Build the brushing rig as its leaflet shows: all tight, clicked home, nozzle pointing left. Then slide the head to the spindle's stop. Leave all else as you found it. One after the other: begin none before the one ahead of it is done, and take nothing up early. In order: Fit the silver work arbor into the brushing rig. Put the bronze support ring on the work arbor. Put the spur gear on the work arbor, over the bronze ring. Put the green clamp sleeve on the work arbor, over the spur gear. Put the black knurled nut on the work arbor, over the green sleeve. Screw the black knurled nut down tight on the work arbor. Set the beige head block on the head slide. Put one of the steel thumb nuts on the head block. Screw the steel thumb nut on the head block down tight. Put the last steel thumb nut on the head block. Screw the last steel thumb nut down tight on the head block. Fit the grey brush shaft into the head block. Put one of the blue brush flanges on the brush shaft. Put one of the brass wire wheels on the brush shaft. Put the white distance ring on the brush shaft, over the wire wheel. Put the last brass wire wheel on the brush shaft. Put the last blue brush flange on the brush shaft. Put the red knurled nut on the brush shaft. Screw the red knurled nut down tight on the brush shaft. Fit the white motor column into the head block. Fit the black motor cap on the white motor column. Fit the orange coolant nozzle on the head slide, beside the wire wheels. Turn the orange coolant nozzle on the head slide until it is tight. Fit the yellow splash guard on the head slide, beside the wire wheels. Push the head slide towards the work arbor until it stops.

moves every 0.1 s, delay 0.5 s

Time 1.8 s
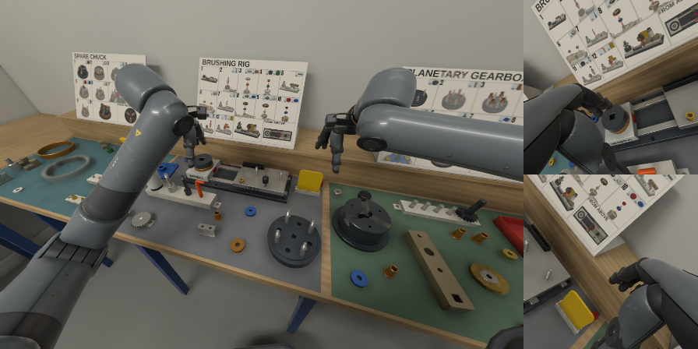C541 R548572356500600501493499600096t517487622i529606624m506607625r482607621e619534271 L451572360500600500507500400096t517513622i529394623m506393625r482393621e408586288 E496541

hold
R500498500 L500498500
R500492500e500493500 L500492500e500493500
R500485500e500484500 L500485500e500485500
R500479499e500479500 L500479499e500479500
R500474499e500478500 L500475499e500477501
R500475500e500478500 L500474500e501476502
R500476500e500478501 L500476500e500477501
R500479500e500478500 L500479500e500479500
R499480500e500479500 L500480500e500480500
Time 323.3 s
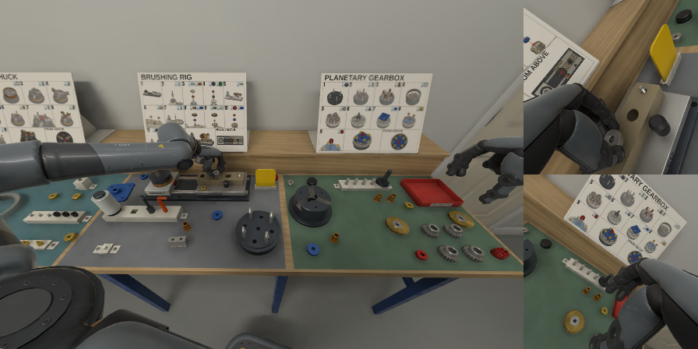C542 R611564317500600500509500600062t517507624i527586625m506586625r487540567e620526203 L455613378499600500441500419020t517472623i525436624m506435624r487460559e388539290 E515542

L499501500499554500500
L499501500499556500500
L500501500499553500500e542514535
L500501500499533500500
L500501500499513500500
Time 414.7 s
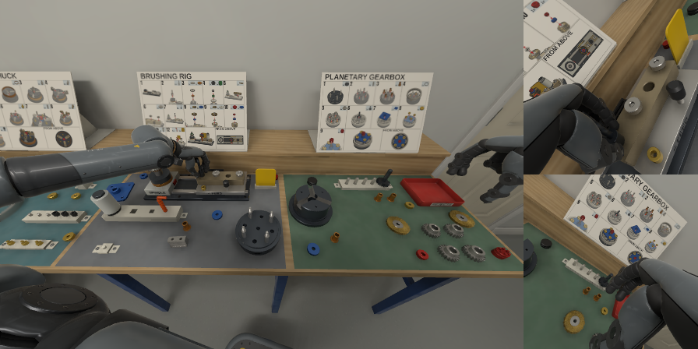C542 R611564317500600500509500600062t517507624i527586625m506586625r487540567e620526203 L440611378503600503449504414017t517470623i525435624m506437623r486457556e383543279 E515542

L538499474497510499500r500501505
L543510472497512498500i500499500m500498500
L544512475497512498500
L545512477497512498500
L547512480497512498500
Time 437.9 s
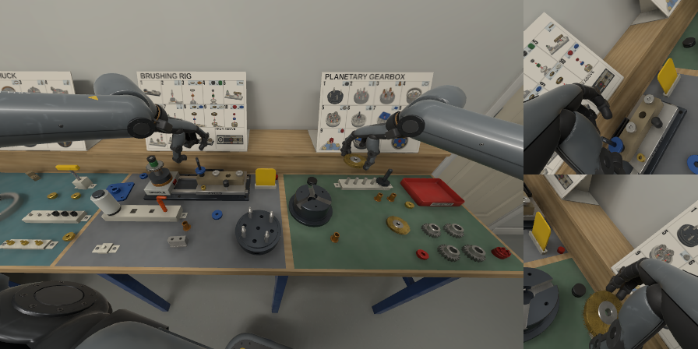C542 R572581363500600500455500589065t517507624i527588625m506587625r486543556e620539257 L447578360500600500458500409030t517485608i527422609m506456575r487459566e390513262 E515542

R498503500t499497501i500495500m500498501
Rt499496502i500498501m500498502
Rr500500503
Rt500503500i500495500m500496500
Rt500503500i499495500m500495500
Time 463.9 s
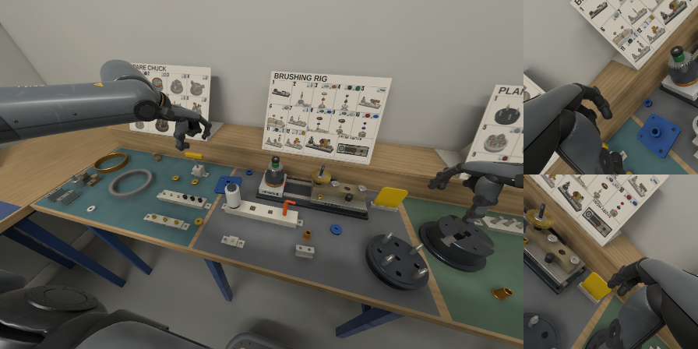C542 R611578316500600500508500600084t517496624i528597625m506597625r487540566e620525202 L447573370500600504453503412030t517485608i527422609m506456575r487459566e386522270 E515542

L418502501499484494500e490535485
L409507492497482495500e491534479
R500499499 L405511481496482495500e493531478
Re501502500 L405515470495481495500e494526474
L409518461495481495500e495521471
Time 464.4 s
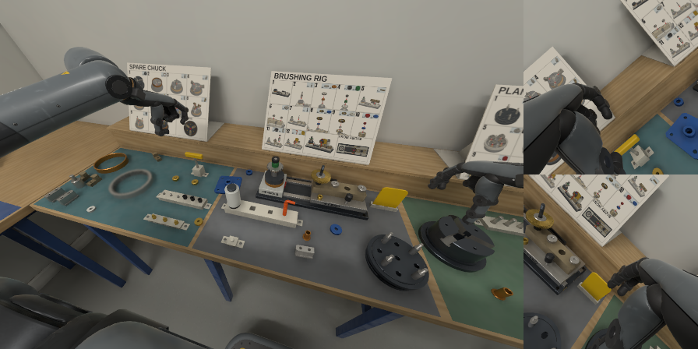C542 R611578316500600500508500600084t517496624i528597625m506597625r487540566e619525202 L430567379507600507463509407030t517485608i527422609m506456575r487459566e381541273 E515542

L419518456495483496500e497518471
L430515455495485497500e498512475
L443513459495487498500e499508480
L457511465496490498500e500506483
L472507475497493499500
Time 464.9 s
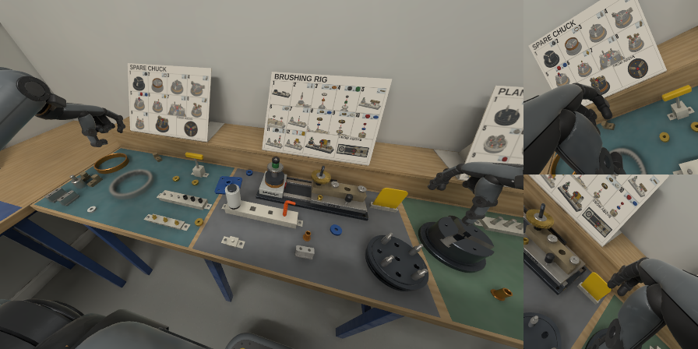C542 R611578316500600500508500600084t517496624i528597625m506597625r487540566e620525202 L377573370517598505500505400030t517485608i527422609m506456575r487459566e377559262 E515542

L486503487
L497501496499499500500
hold
hold
hold
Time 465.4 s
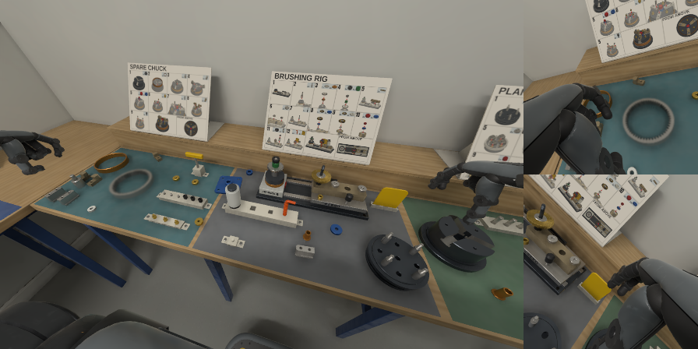C542 R611578316500600500508500600084t517496624i528597625m506597625r487540566e620526202 L346580349522597503523498403030t517485608i527422609m506456575r487459566e376566249 E515542

hold
L500510500t501499500i500501500
L500522501t501495500i500505500
L500533501
L500540500t500496500i500504500
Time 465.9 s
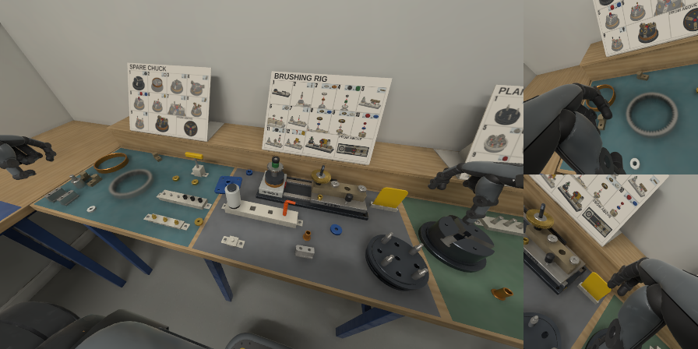C542 R611578316500600500508500600084t517496624i528597625m506597625r487540566e620526202 L343581345523597502526496404030t517485608i527422609m506456575r487459566e376567247 E515542

L500545500t500498499i500503499e504515491
L500545500t500500499i500501500e504513492
L500544500t500500499i500503499
L500541500t500496499i500506498m500500497r500500498
L500533500t500499501i500499500m500500501r500500501
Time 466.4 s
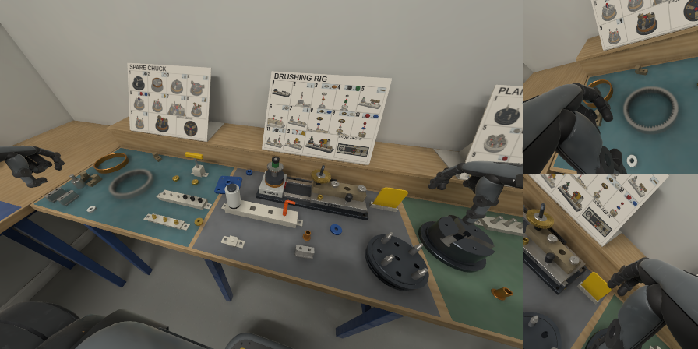C542 R611578316500600500508500600084t517496624i528597625m506597625r487540566e620526202 L343591345523597502526496404023t518481608i526426609m506456575r487459566e376570246 E515542

L500523500m500500501
L500512500i500496501
Lt500501500
hold
hold
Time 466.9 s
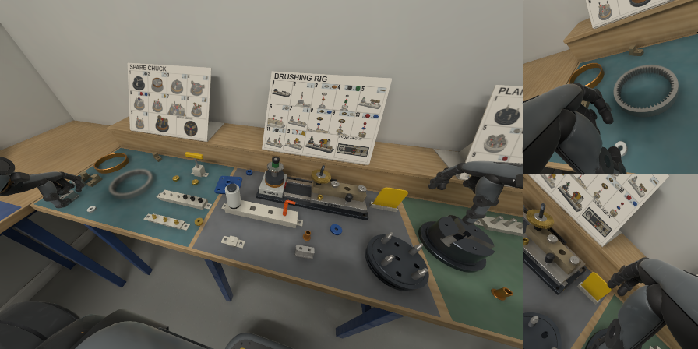C542 R611578316500600500508500600084t517496624i528597625m506597625r487540566e620526202 L343615345523597502526496404018t518478607i526432608m506456573r487459565e379578243 E515542

L499500499500494500500
L498501498500488500500
L498503498500483500500
L498503498500481500500
L498503498500483500500
L498502498500487500500
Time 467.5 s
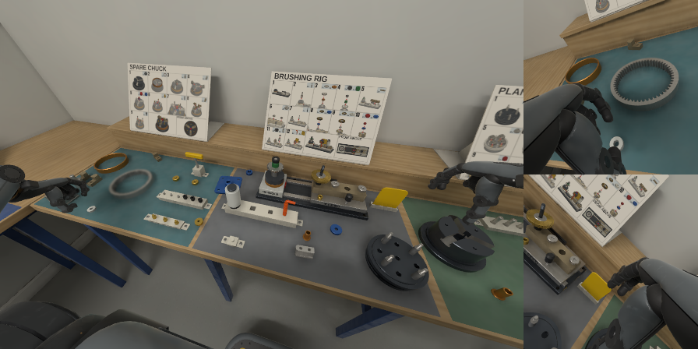C542 R611578316500600500508500600084t517496624i528597625m506597625r487540566e620526202 L343619345522597502526496404021t518479608i526428609m506456575r487459567e380580243 E515542

L499501499500493500500
hold
hold
L498511506
L496521512
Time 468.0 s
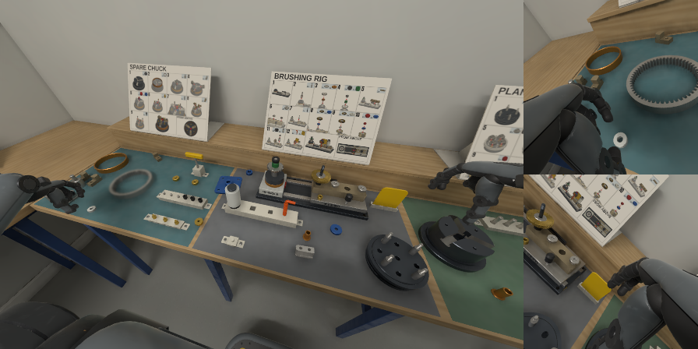C542 R611578316500600500508500600084t517496624i528597625m506597625r487540566e620526202 L341620345521597508552496415021t518479608i526428609m506456575r487459567e381582238 E515542

L495527513e500504513
L496527510
L498522504
L500515501
L500511500
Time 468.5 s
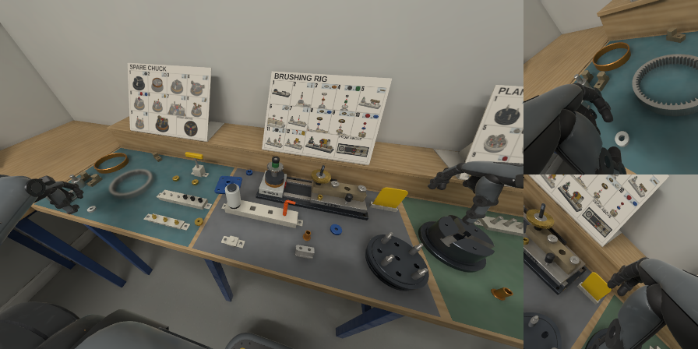C542 R611578316500600500508500600084t517496624i528597625m506597625r487540566e620526202 L341621345520597510558496418021t518479608i526428609m506456575r487459567e381583238 E515542

L500510499
L500507500
hold
hold
Li500500501
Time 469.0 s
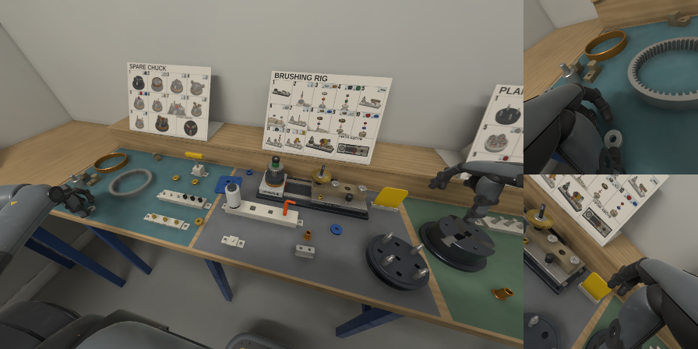C542 R611578316500600500508500600084t517496624i528597625m506597625r487540566e620526202 L340634349521597510557496418021t518479608i526428609m506456575r487459567e382586243 E515542

hold
L500502499
L500500499t500498501i500502501
Lt500495500i500505500
hold
Li500505500
Li500505500
Lt500499500
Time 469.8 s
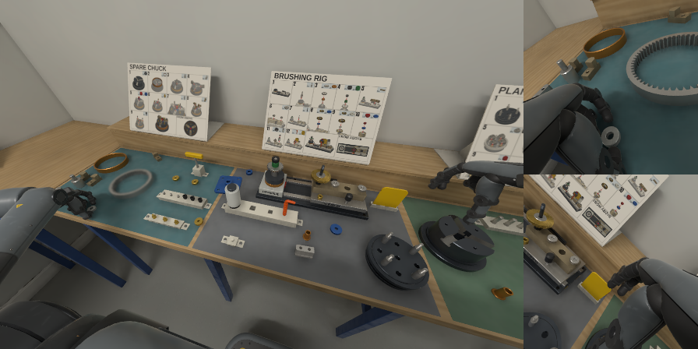C542 R611578316500600500508500600084t517496624i528597625m506597625r487540566e620526202 L339636349520597510557497418021t518479607i526428609m506456575r487459567e382587244 E515542

Lt500501500i500500501
Lt500498499i500503499m500500499r500500499
Lt500493498i499507497m500500497r500500497
Lt501490497i499510495
Lt501491497m500500497r500500497
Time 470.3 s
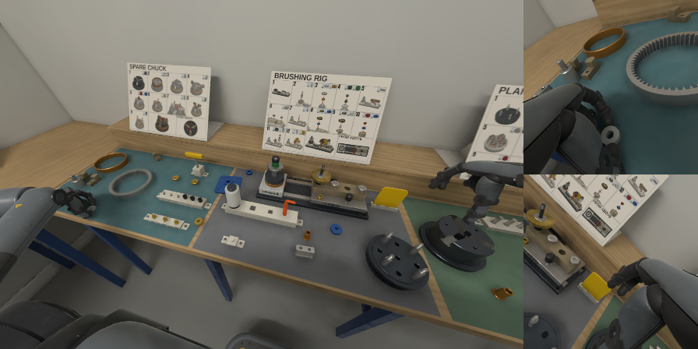C542 R611578316500600500508500600084t517496624i528597625m506597625r487540566e620526202 L339636349520597510557496418012t518474607i526435609m506456575r487459567e382587243 E515542

Lt502489496i499511495m500500497r500500497
L500499500m500500497r500500497
L500495500t501491497i499510496m500500497r500500497
L500490500t501495499i499507497m500500497r500500497
L500484500t501496499i499506497m500500497
L501480500m500500497r500499497
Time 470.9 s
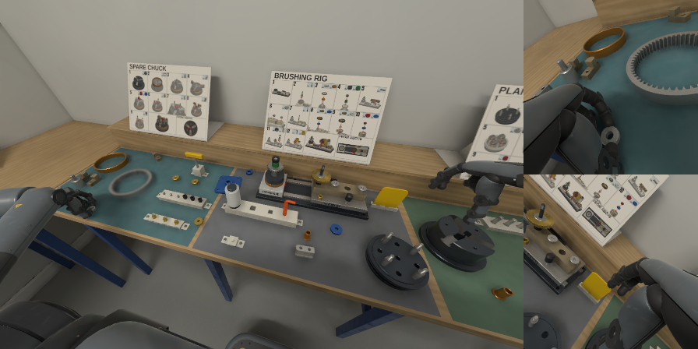C542 R611578316500600500508500600084t517496624i528597625m506597625r487540566e620526202 L339636349520597510557496418010t517473607i525437609m506456572r487459564e382587243 E515542

L501477500m500500497
L500477500r500499498
L500486500
L500495500t502495498m500499499r500499499
Li500507497
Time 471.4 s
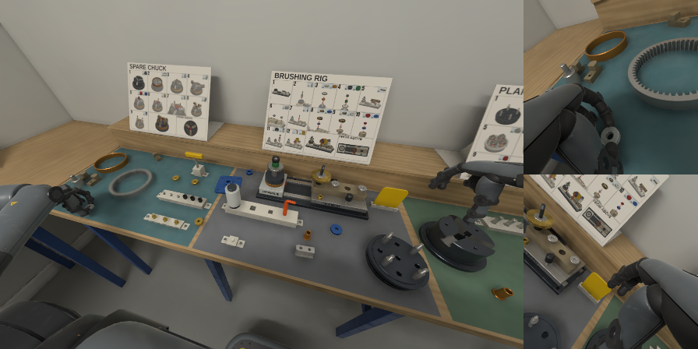C542 R611578316500600500508500600084t517496624i528597625m506597625r487540566e620526202 L340632349520597510557496418010t517472608i525437609m506456567r487459559e382585243 E515542

hold
L501498500
R500500500 L504487500t501494498i499508496
L509475501
L523471502500506500500t501496498i500506497
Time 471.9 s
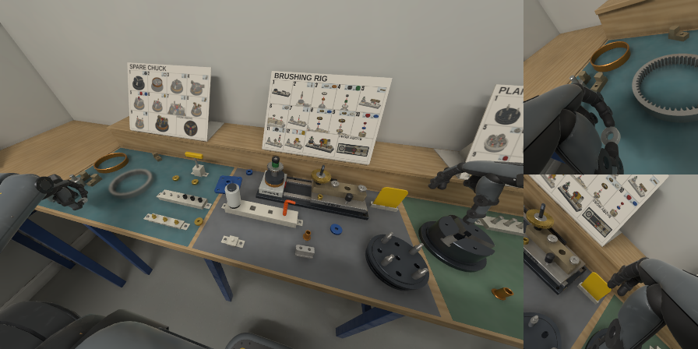C542 R611578316500600500508500600084t517496624i528597625m506597625r487540566e620526202 L340624349520597510558496418010t517473608i525436609m506456564r487458557e381583242 E515542

L539474503500512500500e497491494
L549482504499515500500t501495498
L553488504499516500500t501494497i499507496
L554492505500516500500t501493497i499509496
L554493505500516500500t501491496i499510495
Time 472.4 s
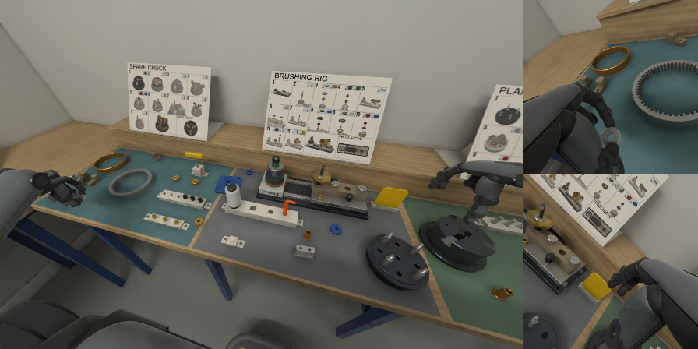C542 R611578316500600500508500600084t517496624i528597625m506597625r487540566e620526202 L341618349520597510558496418010t517473608i525437609m506455564r486457556e380581242 E515542

L555493505500516500500t502490496
L554493504500515500500t502489496i499512494e498496506
L554493504499515499500e497494509
L554493505499515499500e497493512
L554492505500516500500t502489495
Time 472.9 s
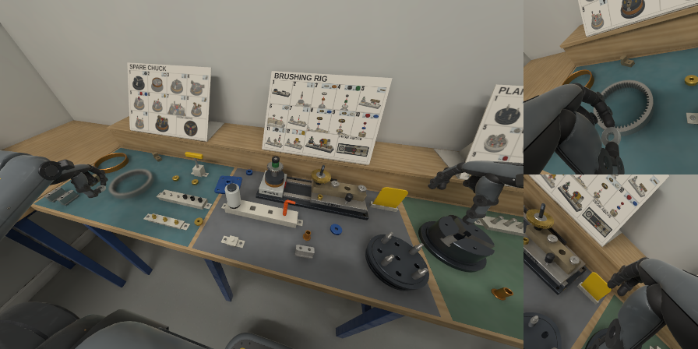C542 R611578316500600500508500600084t517496624i528597625m506597625r487540566e620526202 L366609352521598504535496406010t517473608i525437609m506455564r486457556e380580240 E515542

L553493505500516500500t502490496i499510495
L553493504500515499500t502491496i499509495
L554492505500515499500t502490496i499510495
L554493505500515500500t503489495i499511494
L554493505500515500500
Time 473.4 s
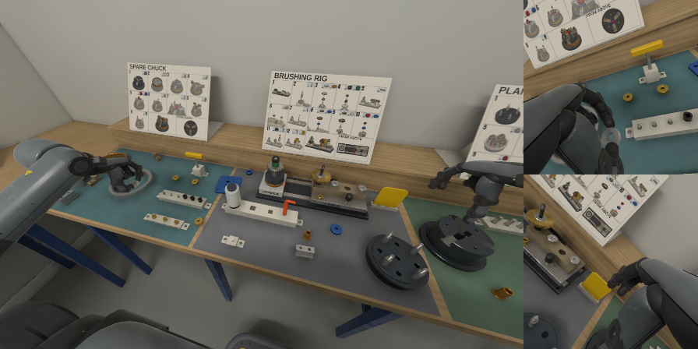C542 R611578316500600500508500600084t517496624i528597625m506597625r487540566e620526202 L396605354521598497507496400010t517473608i525437609m506455564r486457556e379577244 E515542

L553493504500515499500
L554492504500515499500e503479533
L554492505501515499500e505478534
L554492505501515500500e509483537
L554492505500515500500e514494540
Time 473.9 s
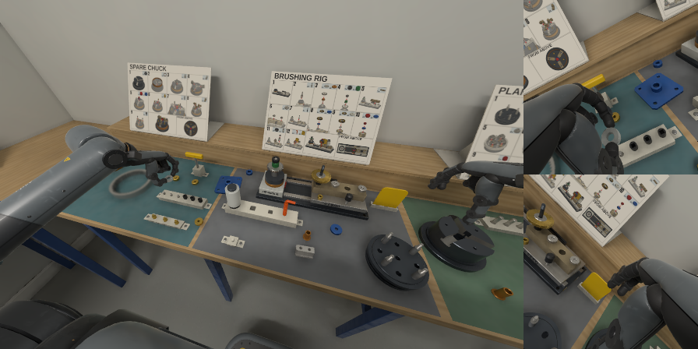C542 R611578316500600500508500600084t517496624i528597625m506597625r487540566e620526202 L422602357520598492481496402010t517473608i525437609m506455564r486457556e378573255 E515542

L554492506500515499500
L554492506500515498500
L555492505500515499500
L555492505501515499500
L556492505501515499500
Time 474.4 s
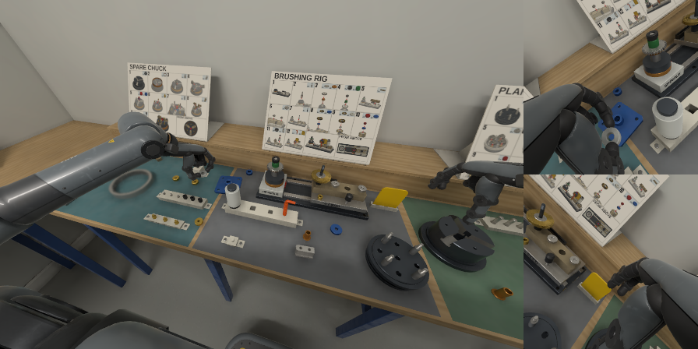C542 R611578316500600500508500600084t517496624i528597625m506597625r487540566e620526202 L451598359516598487454495411010t517473608i525437609m506455564r486457556e380563274 E515542

L555492505501515500500
L554492505500515500500
L554493504500515499500
L554493504501515499500
L555492504501515500500
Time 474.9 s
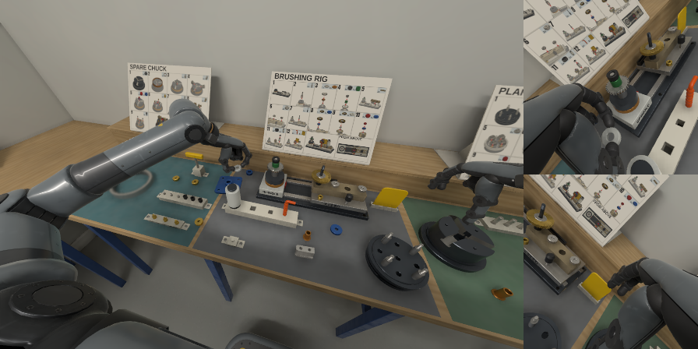C542 R611578316500600500508500600084t517496624i528597625m506597625r487540566e620526202 L483594362511598482429495430010t517473608i525437609m506455564r486457556e394569297 E515542

L555492505500515500500
L555492505500515499500
L554492504501515499500
L553494505501516499500
L551498505500517500500
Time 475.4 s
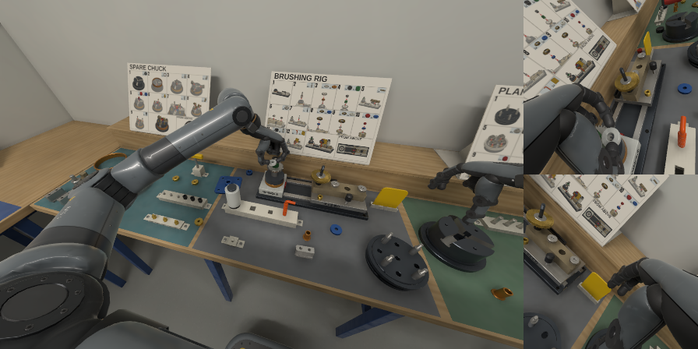C542 R611578316500600500508500600084t517496624i528597625m506597625r487540566e620526202 L509590364506598479414495450010t517473608i525437609m506455564r486457556e418571315 E515542

L539506503500511500500
L525513501501504499500
L510510502
Lt502491496i499510495
Lt501494497i499507496
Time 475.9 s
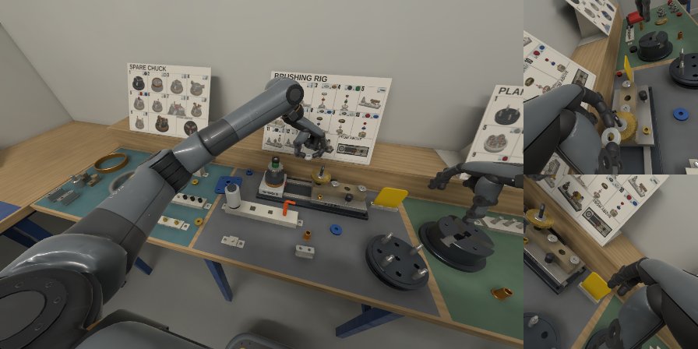C542 R611578316500600500508500600084t517496624i528597625m506597625r487540566e620526202 L541586367499598478402495480010t517473608i525437609m506455564r486457556e449565324 E515542

L500500500500500500500t501496498i499506497
hold
hold
L500506499501500505500
L501511498502500509500
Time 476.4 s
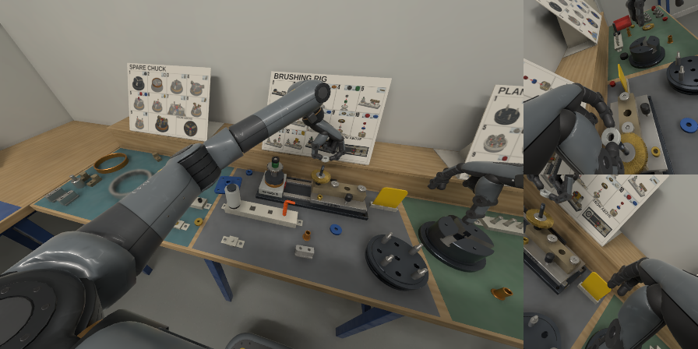C542 R611578316500600500508500600084t517496624i528597625m506597625r487540566e620526202 L553590368497598479401495491010t517473608i525437609m506455564r486457556e463562324 E515542

L502508498
hold
L499501500500500501500
hold
hold
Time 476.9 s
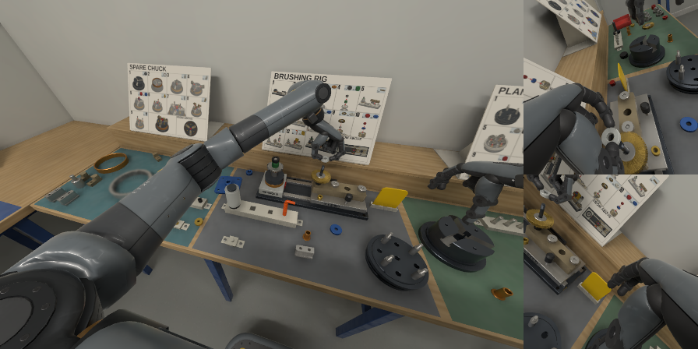C542 R611578316500600500508500600084t517496624i528597625m506597625r487540566e620526202 L553591368494598479401492491010t517473608i525437609m506455564r486457556e464562324 E515542

L499504500
L499508500499500500500
L499510500
L500509500
L500505500
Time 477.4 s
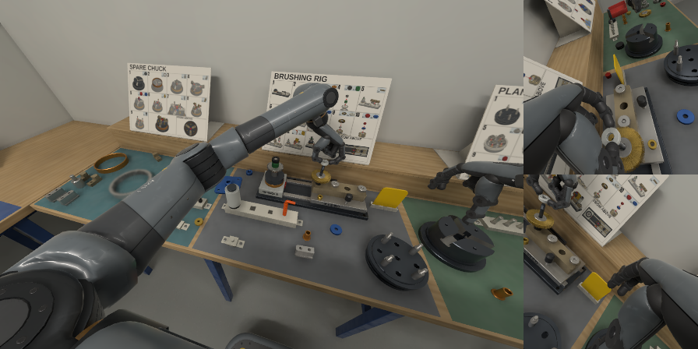C542 R611578316500600500508500600084t517496624i528597625m506597625r487540566e620526202 L554593367488597480401486491010t517473608i525437609m506455564r486457556e467561323 E515542

hold
L500500500
hold
L500501500
L500508500
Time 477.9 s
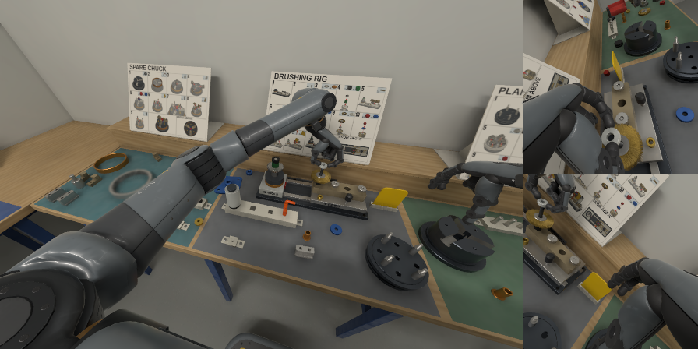C542 R611578316500600500508500600084t517496624i528597625m506597625r487540566e620526202 L553597367488597479401486491010t517473608i525437609m506455564r486457556e466563323 E515542

L500516500
L500519500
L500516500
L500512499
L500509499
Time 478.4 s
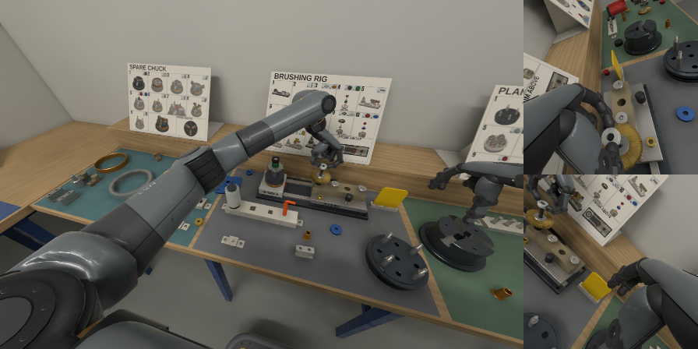C542 R611578316500600500508500600084t517496624i528597625m506597625r487540566e620526202 L553597367488597479401486491010t517473608i525437609m506455564r486457556e466563323 E515542

L500505500
hold
Lt502494498
Lt501496498
Lt501494498
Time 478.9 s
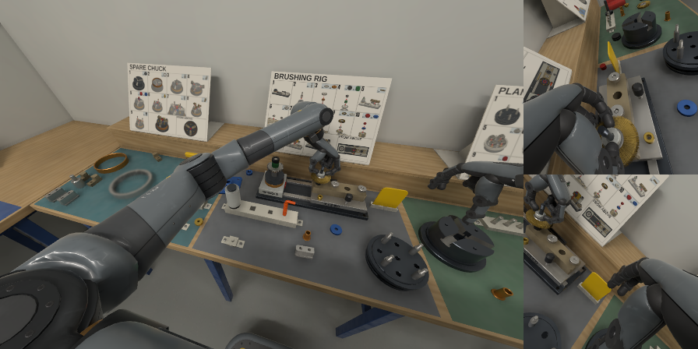C542 R611578316500600500508500600084t517496624i528597625m506597625r487540566e620526202 L553605367488597479401486491010t517473608i525437609m506455564r486457556e466567322 E515542

R502501499500501500500 Lt501496498i500505497
R511503495500502500500 Lt500499499i500502499
R522507491500504500500 L499500500t500501500i500499500
R533510486500507500500 Lt500502500i500499500
R541513483500509500500 L500496500t500503500i500498500
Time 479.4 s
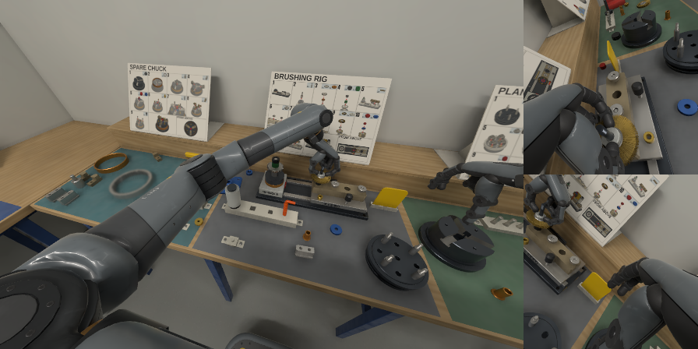C542 R611578316500600500508500600084t517496624i528597625m506597625r487540566e620526202 L554607367488597479401486491010t518473608i525437609m506455564r486457556e466567322 E515542

R545515480500509500500 L500485500t500503500i500497500
R546515480500509500500 L499472500t500506500i501493500m500501502r500501502e499484504
R546514480500510500500 L495461499t500504500i501493500m500500506r500501505
R546514479500510500500 L487457499500498500500m500500506r500501505
R546514480500510499500 L471467498501492500500m500500506r500501505
